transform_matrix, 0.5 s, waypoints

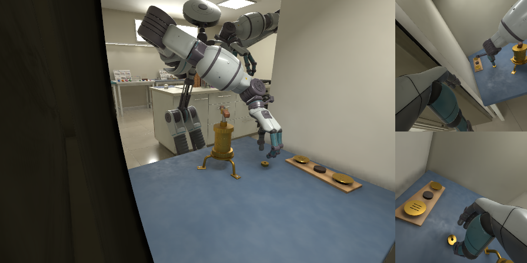R 752 -319 75, 0 0 -100, 86 -50 0, 46, tips 22 25 153, 33 91 154, 9 92 154. L 416 -27 361, 0 0 -100, -100 0 0, 119, tips 21 13 152, 30 -130 154, 6 -130 154. Base. Camera 1041 -1027 398, -65 68 -33, 72 69 1
right matrix: 0.502 0.865 -0.004 0.752 0.865 -0.502 0.001 -0.319 -0.001 -0.004 -1.000 0.075; gripper: 0.046; thumb: 0.022 0.025 0.153; index: 0.033 0.091 0.154; middle: 0.009 0.092 0.154
left matrix: 0.001 -1.000 0.000 0.416 -1.000 -0.001 0.000 -0.027 0.000 0.000 -1.000 0.361; gripper: 0.119; thumb: 0.021 0.013 0.152; index: 0.030 -0.130 0.154; middle: 0.006 -0.130 0.154
base: 0.000 0.000 0.000

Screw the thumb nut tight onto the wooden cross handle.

right matrix: 0.501 0.865 -0.004 0.752 0.865 -0.501 0.001 -0.317 -0.001 -0.004 -1.000 0.062; gripper: 0.042; thumb: 0.022 0.029 0.153; index: 0.033 0.089 0.154; middle: 0.009 0.090 0.154
base: 0.000 0.000 0.001
